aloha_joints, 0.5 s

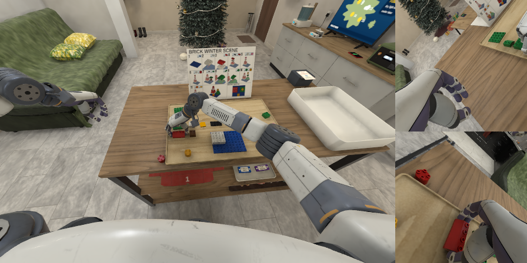R joints 65 2 -74 65 86 -64 -45, 535 142 824, 0 0 -100, -14 99 0, 61, tips 15 8 124, 24 85 125, 6 85 125, -10 40 66, -21 39 60. L joints 58 95 -55 116 85 -55 15, 469 429 991, 0 0 -100, -99 17 0, 16, tips 15 -31 124, 24 -62 126, 6 -62 125, -10 -40 66, -22 -39 60. Torso joints 660. Base. Head 5 51. Camera 125 7 1365, 62 6 -78, 9 -100 0
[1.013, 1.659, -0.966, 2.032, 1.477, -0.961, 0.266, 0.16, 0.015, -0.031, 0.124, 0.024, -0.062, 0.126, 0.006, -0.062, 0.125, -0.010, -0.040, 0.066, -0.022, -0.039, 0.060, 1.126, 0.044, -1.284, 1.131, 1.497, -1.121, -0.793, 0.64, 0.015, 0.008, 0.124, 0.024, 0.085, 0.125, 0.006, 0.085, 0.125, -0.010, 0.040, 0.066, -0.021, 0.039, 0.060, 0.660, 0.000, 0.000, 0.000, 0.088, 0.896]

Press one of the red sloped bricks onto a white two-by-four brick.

[1.013, 1.659, -0.966, 2.033, 1.477, -0.961, 0.267, 0.16, 0.015, -0.032, 0.124, 0.024, -0.062, 0.126, 0.006, -0.063, 0.126, -0.010, -0.040, 0.066, -0.021, -0.039, 0.060, 1.154, 0.051, -1.270, 1.162, 1.502, -1.150, -0.759, 0.44, 0.019, 0.056, 0.110, 0.022, 0.059, 0.121, 0.005, 0.061, 0.119, -0.010, 0.040, 0.061, -0.020, 0.039, 0.056, 0.659, 0.000, 0.000, 0.000, 0.089, 0.896]
